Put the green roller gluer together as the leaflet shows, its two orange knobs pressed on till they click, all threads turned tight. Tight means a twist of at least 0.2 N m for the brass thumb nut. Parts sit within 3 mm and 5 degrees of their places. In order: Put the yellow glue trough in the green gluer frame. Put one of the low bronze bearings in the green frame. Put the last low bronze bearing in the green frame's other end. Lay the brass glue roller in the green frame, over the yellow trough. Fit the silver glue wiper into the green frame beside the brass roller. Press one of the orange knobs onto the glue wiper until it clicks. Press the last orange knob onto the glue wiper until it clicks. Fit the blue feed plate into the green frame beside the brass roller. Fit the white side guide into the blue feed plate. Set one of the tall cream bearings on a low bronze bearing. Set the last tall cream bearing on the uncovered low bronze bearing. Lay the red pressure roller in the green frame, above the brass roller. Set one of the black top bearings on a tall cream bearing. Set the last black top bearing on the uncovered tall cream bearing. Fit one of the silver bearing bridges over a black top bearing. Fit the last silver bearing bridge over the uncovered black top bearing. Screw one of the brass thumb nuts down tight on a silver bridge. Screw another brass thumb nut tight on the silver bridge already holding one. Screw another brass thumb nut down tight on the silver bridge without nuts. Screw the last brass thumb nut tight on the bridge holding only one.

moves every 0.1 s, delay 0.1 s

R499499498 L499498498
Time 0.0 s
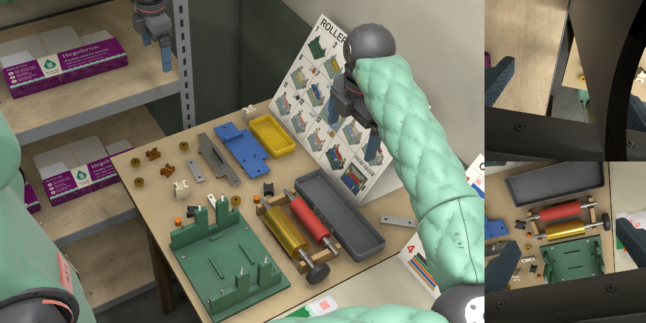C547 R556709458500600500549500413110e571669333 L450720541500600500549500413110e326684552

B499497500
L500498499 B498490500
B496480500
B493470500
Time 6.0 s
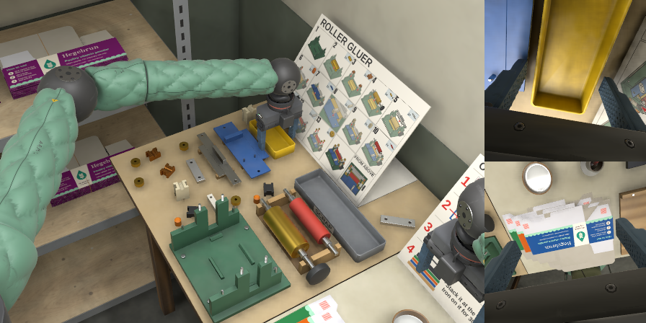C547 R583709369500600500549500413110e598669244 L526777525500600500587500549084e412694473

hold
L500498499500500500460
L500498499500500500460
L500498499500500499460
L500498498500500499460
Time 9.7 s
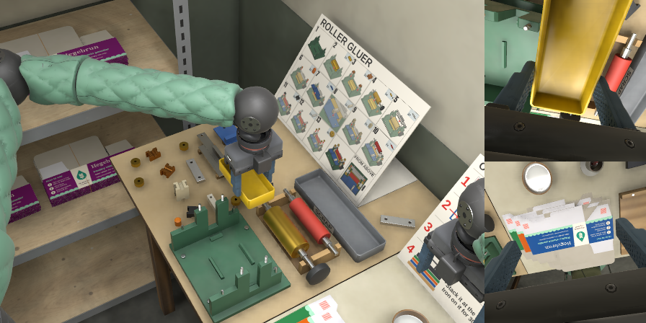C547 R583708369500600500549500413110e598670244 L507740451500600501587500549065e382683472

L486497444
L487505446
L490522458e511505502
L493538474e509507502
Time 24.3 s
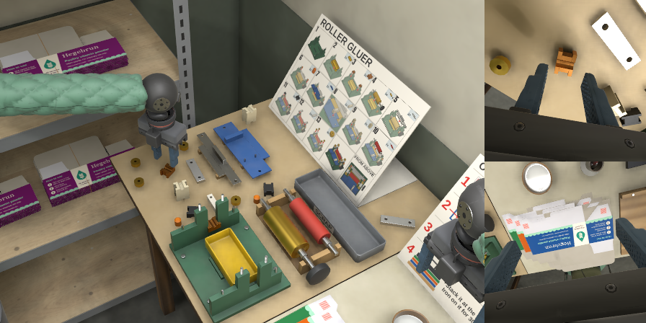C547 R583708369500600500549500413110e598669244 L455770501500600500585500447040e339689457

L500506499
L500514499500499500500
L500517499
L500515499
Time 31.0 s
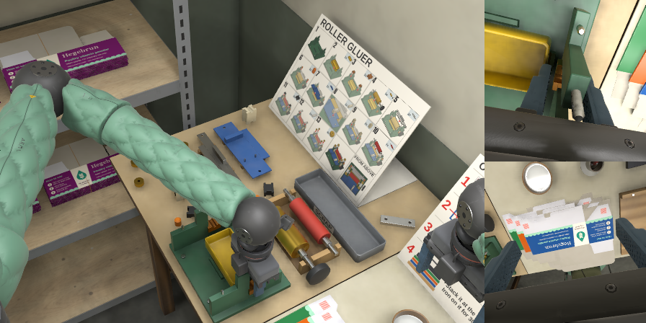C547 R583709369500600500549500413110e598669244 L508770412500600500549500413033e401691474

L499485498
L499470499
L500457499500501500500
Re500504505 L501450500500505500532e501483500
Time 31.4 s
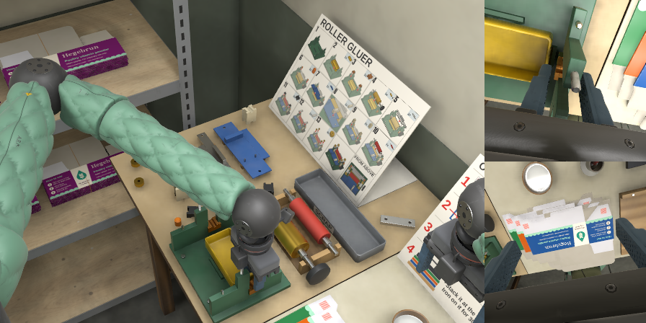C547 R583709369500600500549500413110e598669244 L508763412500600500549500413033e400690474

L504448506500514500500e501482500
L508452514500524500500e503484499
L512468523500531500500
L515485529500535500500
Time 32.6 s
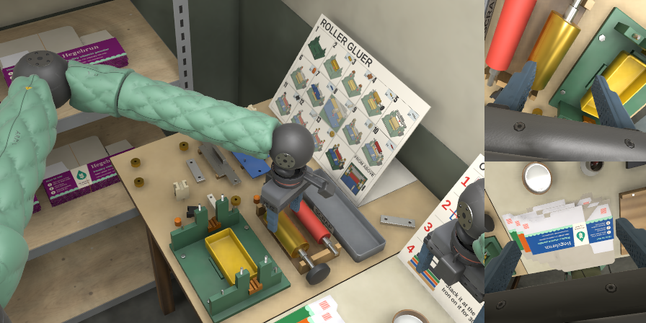C547 R583709369500600500549500413110e598669244 L525755445500600499427500431065e402685474

L504514508501518500500
hold
hold
hold
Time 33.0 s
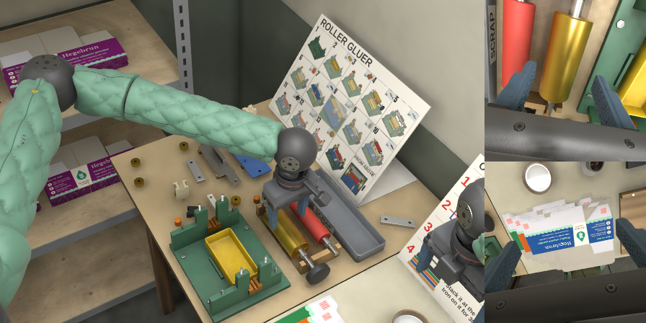C547 R583708369500600500549500413110e598669244 L527761448500600500414500449065e404688474

L501506499500501499500
L501515500
L501522500500502500500
L501524499
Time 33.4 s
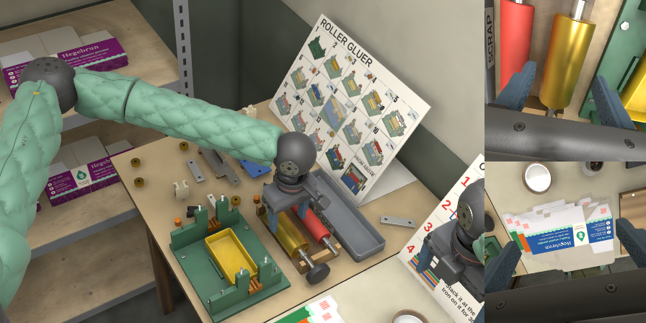C547 R583708369500600500549500413110e598669244 L527765448500600500413500450065e404689474

L501521499e510506500
L499516499
L499508499
L499505498
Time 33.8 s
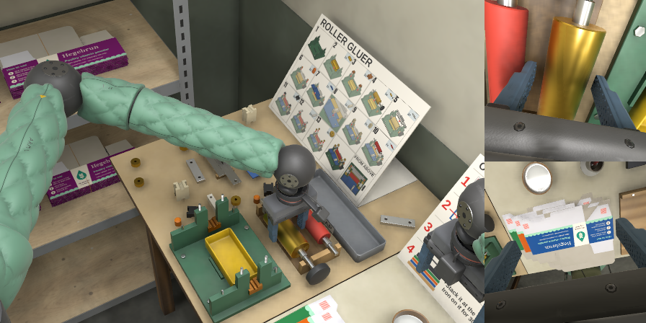C547 R583709369500600500549500413110e598669244 L528774448500600500413500451065e406691474

hold
hold
L500498499500500500460
L500498499500500500460
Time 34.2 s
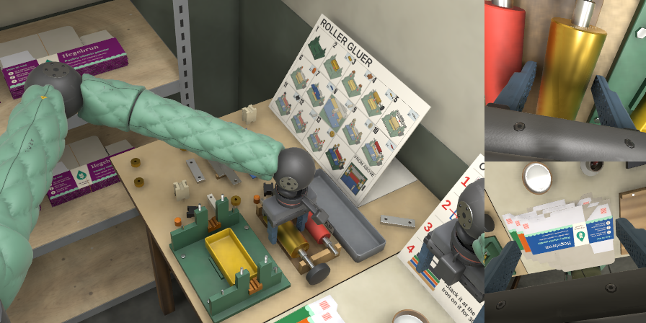C547 R583708369500600500549500413110e598669244 L528775448500600500413500451065e406692474

L499498499500500500460
L499498499500500500490
L499498499500500500490
L499498499500500500490
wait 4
L499487499
L498475498
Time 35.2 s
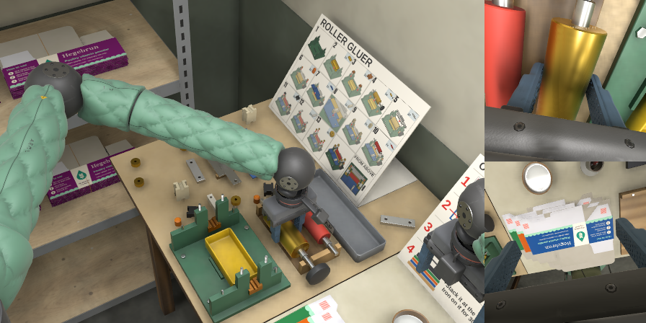C547 R583709369500600500549500413110e598669244 L528775448500600499413500451049e406692474

L493460494
L485450489
Re500504506 L475451484e481487500
L467455480e475489499
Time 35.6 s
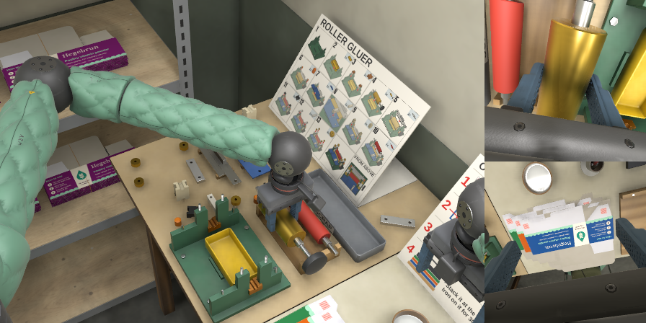C547 R583709369500600500549500413110e598669244 L523760446500600500413500451049e402689474

L461465477e471493498
L457471475500500500500e468496497
L456485473e468498496
L458500474
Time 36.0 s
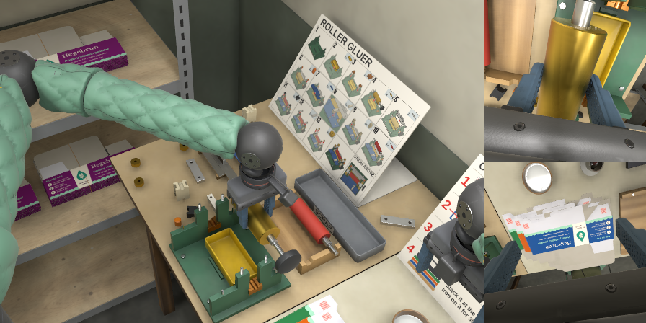C547 R583708369500600500549500413110e598669244 L507747437501600500413501451049e388685473

L472522482
L488537491
L497538497
L500526499
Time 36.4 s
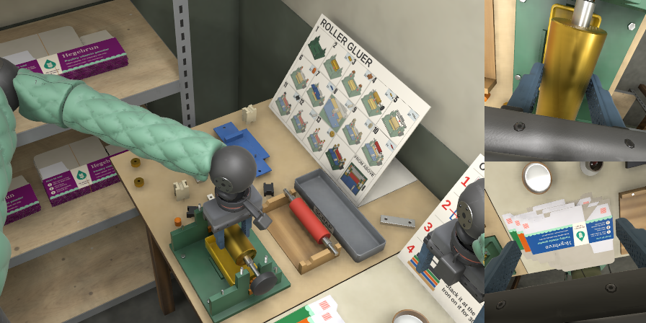C547 R583708369500600500549500413110e598669244 L497759431500600500413500451049e379687471

L499512498
hold
hold
hold
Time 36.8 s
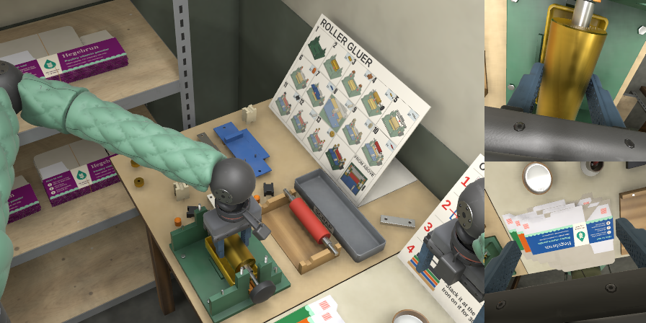C547 R583708369500600500549500413110e598669244 L497765431500600500413500451049e379690471

L500497499
L500499499
L500501499
L499502499
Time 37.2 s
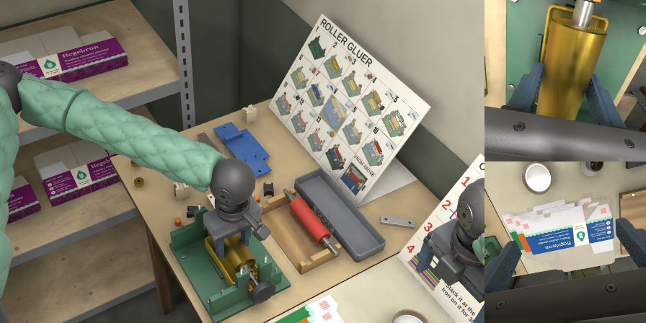C547 R583709369500600500549500413110e598669244 L497765431500600500413500451049e379690471

L499504499
L499505498
L500505498
L500504499e508500501
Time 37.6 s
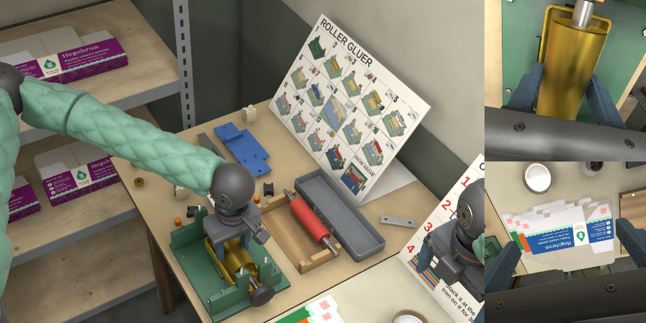C547 R583708369500600500549500413110e598669244 L497769431500600500413500451049e379691471

L500501499e507499501
Le505500501
hold
hold
L499500499500500500510
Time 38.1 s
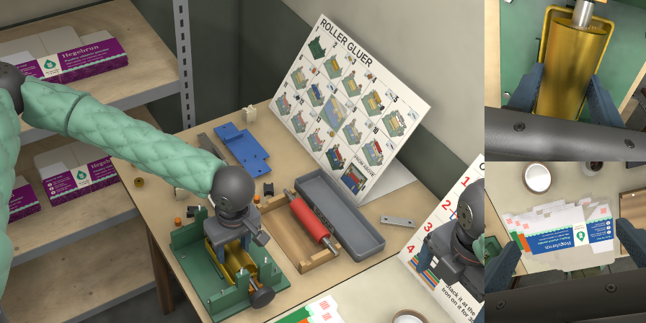C547 R583709369500600500549500413110e598669244 L497770431500600500413500451049e380691471

hold
hold
hold
hold
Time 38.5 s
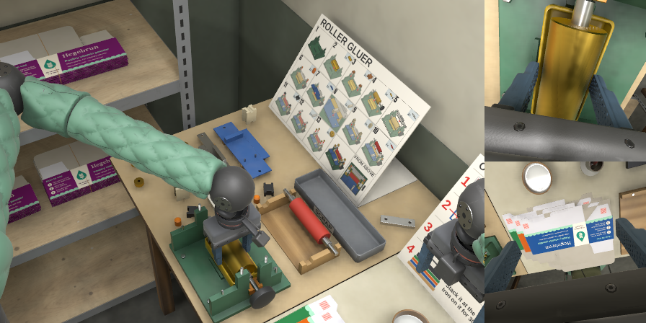C547 R583709369500600500549500413110e598669244 L497771431500600500413500451059e380691471

hold
L500484498
L500468499
L499456503
L498451508500500500469
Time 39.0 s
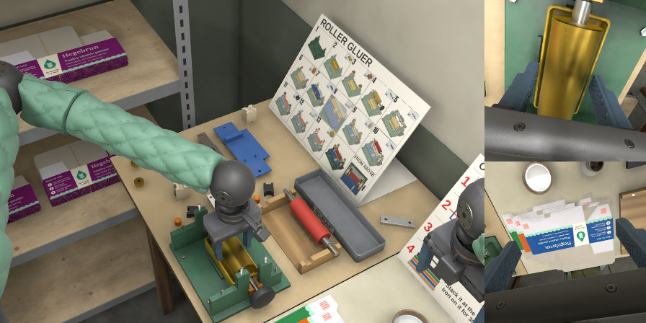C547 R583709369500600500549500413110e598669244 L497765431500600500413500451059e379689471

L497455522
L496464536e489491497
L495478547
L494488551
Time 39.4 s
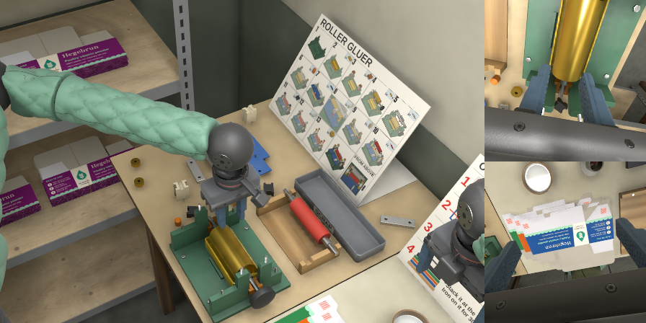C547 R583708369500600500549500413110e598669244 L496747440501600500413500451028e373686470

L493497552
L494502552
L494506553
L494509552
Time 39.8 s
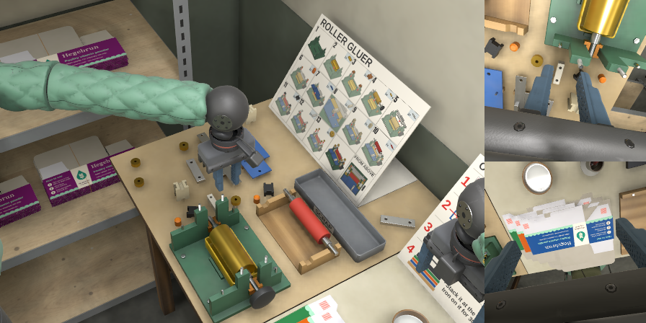C547 R583709369500600500549500413110e598669244 L494746462500600499413500451028e367686468

L494511551
Re500504506 L494514551e507500502
L494517549
L495518549
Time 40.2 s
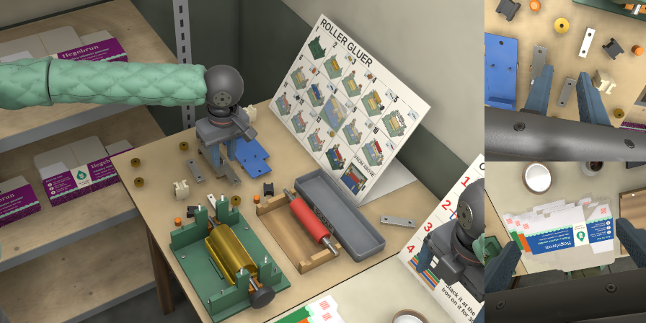C547 R583708369500600500549500413110e598669244 L491751485500600499413499451028e366687468

L494522547
L495525544
L496526533
L497525523
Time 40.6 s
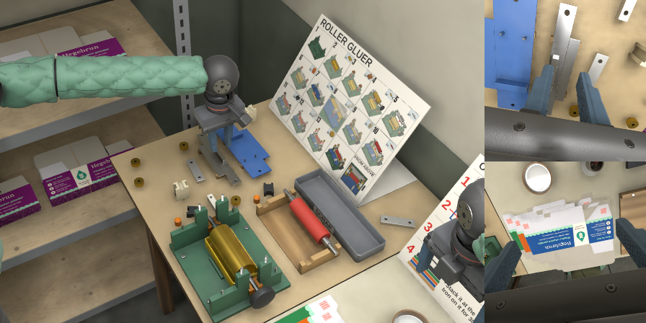C547 R583709369500600500549500413110e598669244 L489761505500600499413500451028e368688469

L498514510
L499504502
hold
hold
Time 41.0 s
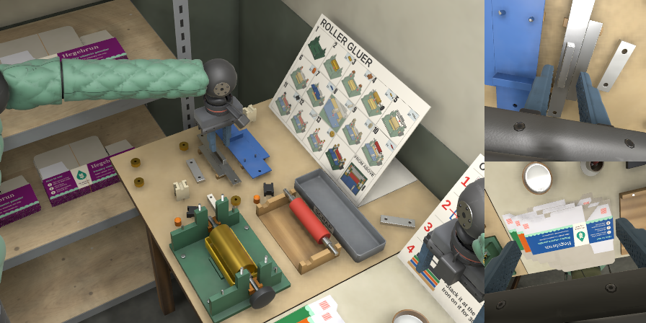C547 R583709369500600500549500413110e598669244 L488768511500600499413500451028e370690469

hold
hold
L500499499
hold
L500498499
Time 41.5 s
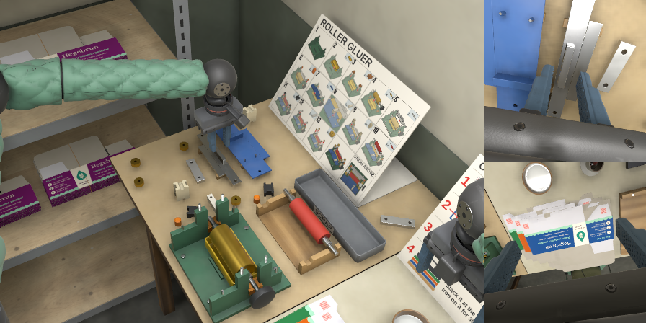C547 R583709369500600500549500413110e598669244 L488768511500600500413500451028e370690469

hold
hold
L499506499
L499515499
L499518499e513502504
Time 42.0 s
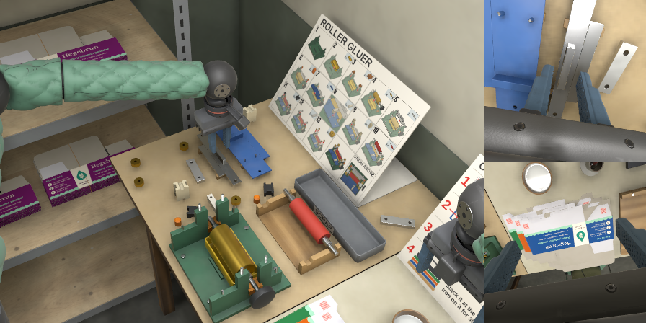C547 R583708369500600500549500413110e598669244 L488770511500600500413500451028e370690469

L499515499
L499509499
L499504499
hold
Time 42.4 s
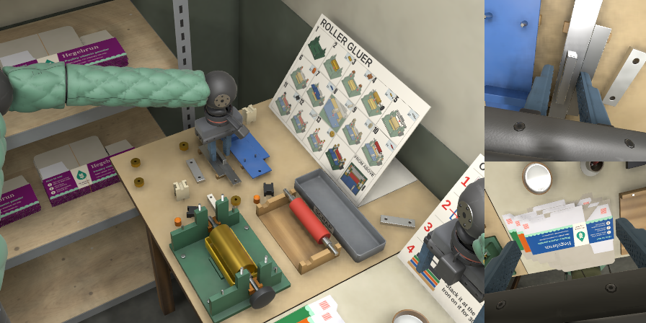C547 R583709369500600500549500413110e598670244 L488776511500600500413500451028e372690470

hold
L499498499500500500472
hold
hold
L500498498
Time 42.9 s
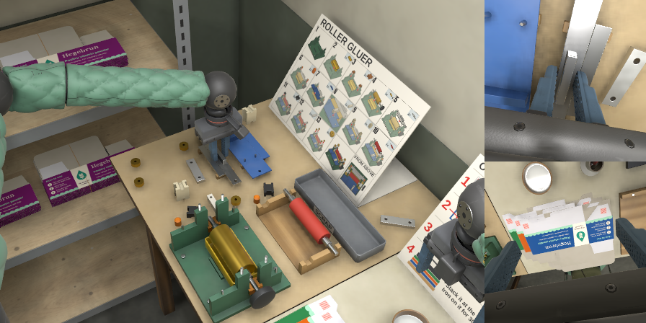C547 R583708369500600500549500413110e598670244 L488777512500600499413500451010e372690470

hold
hold
hold
L500488497
L501477493
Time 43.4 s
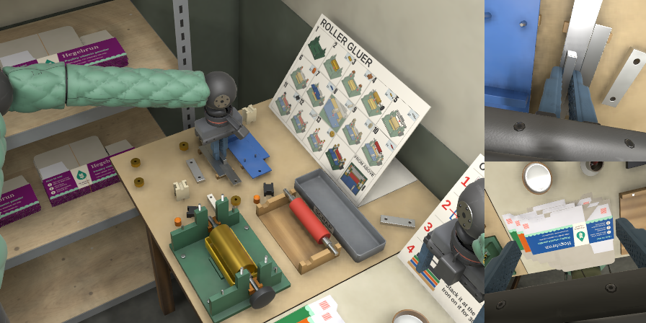C547 R583709369500600500549500413110e598670244 L488777511500600499413500451010e372690470

L505469480
L510466466
L512466457
L513468453
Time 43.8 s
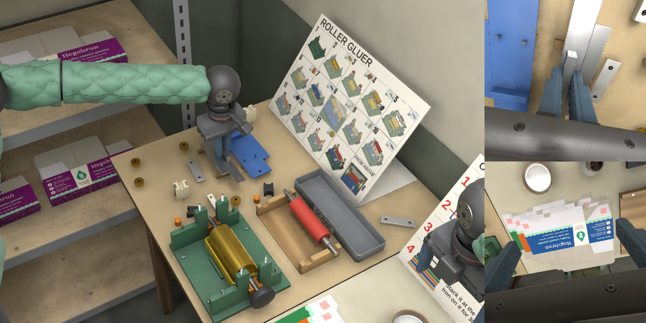C547 R583708369500600500549500413110e598670244 L491765502501600500413500451010e370689469

L514472451
L515473450e514495505
L514474450e516494503
L514475450e518495504
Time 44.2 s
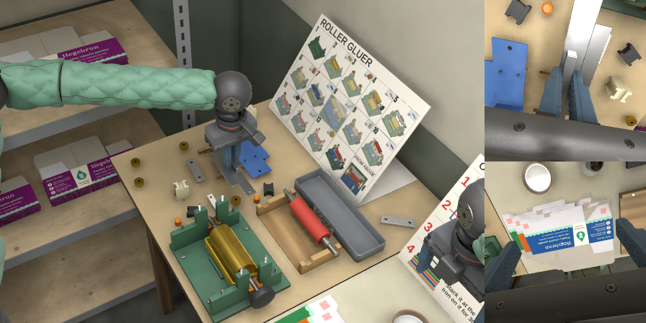C547 R583708369500600500549500413110e598669244 L497754482500600500413500451010e370687469

L514478449e520497505
L515479449e523495505
L515482447e526494505
L514486448e528496505
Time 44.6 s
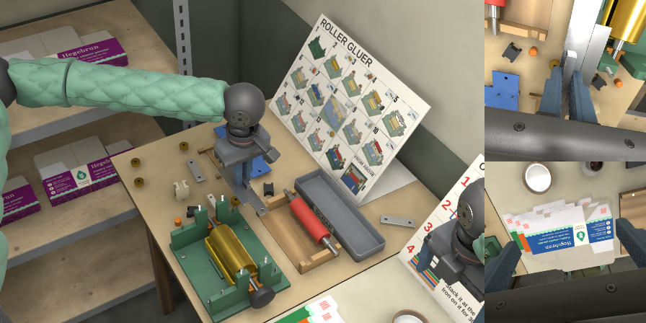C547 R583708369500600500549500413110e598669244 L503746462500600500413500451010e376685470

L515494446e532497505
L514504451
L509523465
L503536483
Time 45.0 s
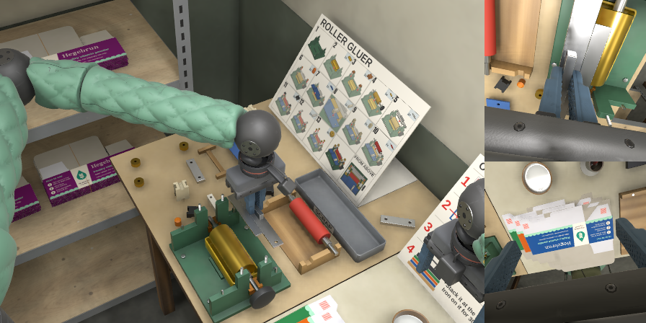C547 R583709369500600500549500413110e598670244 L509746441500600500413500451010e386683472

L500537493
L500526498
L500513499
hold
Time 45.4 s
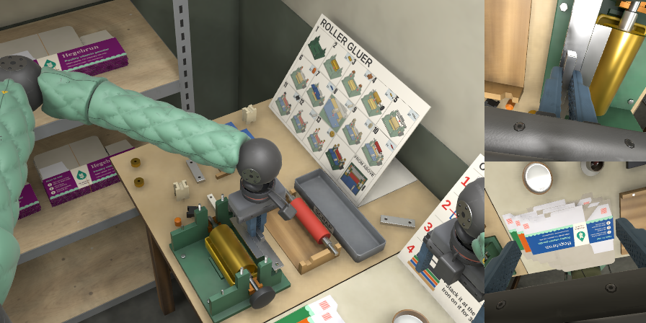C547 R583709369500600500549500413110e598670244 L510761439500600499413500451010e389688473

hold
hold
hold
hold
L499497500
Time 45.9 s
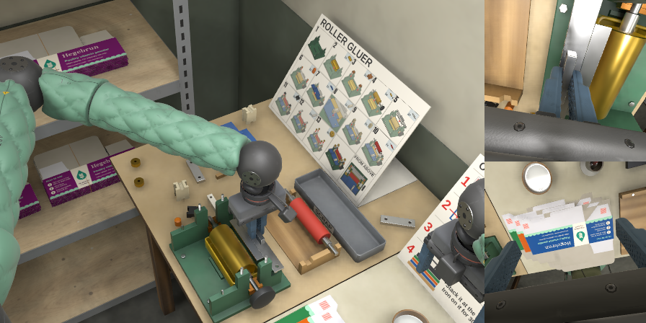C547 R583708369500600500549500413110e598670244 L510761438500600500413500451010e389688473

hold
L499497499
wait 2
L499498499
L499500499
